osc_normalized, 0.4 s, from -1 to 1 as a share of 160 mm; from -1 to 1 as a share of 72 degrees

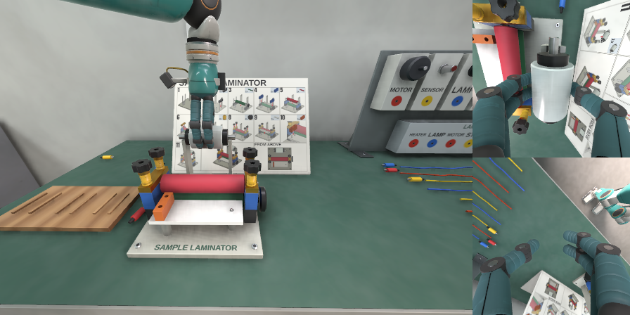R 383 -384 230, 1 1 -100, -71 70 0, 34, tips 0 -26 145, 12 25 147, -12 25 147. L 554 66 148, 1 3 -100, 100 -2 1, 46, tips 0 32 145, 12 -31 146, -12 -31 146. Base. Head 0 26. Camera 200 0 266, 90 0 -44, 0 -100 0

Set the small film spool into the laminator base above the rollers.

[0.000, 0.000, 0.000, 0.000, 0.000, 0.000, 0.46, 0.000, 0.000, 0.000, 0.000, 0.000, 0.000, 0.000, 0.000, 0.000, -0.003, 0.004, -0.089, 0.000, 0.000, 0.000, 0.51, 0.000, 0.046, 0.023, 0.000, -0.028, 0.012, 0.000, -0.031, 0.012, 0.000, 0.000, 0.000, 0.000, 0.000]
